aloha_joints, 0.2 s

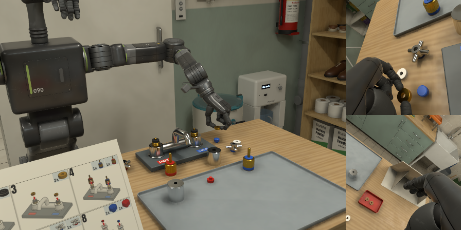R joints 139 4 -75 64 -90 107 -118, 435 39 1341, 0 0 -100, 100 0 0, 96, tips 15 -12 123, 21 106 124, 4 106 125, -13 107 122, -28 104 102. L joints 107 91 -112 106 58 -57 54, 439 526 892, -1 0 -100, -89 -46 1, 9, tips 18 -30 106, 18 -64 107, 7 -45 63, -10 -43 56, -22 -42 51. Torso joints 259. Camera 1453 -177 1402, -84 43 -34, 46 88 -4
[1.876, 1.580, -1.957, 1.850, 1.017, -0.993, 0.936, 0.10, 0.018, -0.030, 0.106, 0.018, -0.064, 0.107, 0.007, -0.045, 0.063, -0.010, -0.043, 0.056, -0.022, -0.042, 0.051, 2.421, 0.063, -1.312, 1.120, -1.567, 1.869, -2.068, 1.00, 0.015, -0.012, 0.123, 0.021, 0.106, 0.124, 0.004, 0.106, 0.125, -0.013, 0.107, 0.122, -0.028, 0.104, 0.102, 0.259]

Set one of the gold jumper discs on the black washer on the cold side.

[1.886, 1.534, -1.905, 1.935, 1.043, -1.058, 0.935, 0.00, 0.018, -0.034, 0.105, 0.019, -0.059, 0.105, 0.007, -0.045, 0.063, -0.010, -0.043, 0.055, -0.022, -0.042, 0.051, 2.421, 0.062, -1.312, 1.120, -1.567, 1.868, -2.067, 1.00, 0.015, -0.012, 0.123, 0.021, 0.106, 0.124, 0.004, 0.106, 0.125, -0.013, 0.107, 0.122, -0.028, 0.104, 0.102, 0.259]
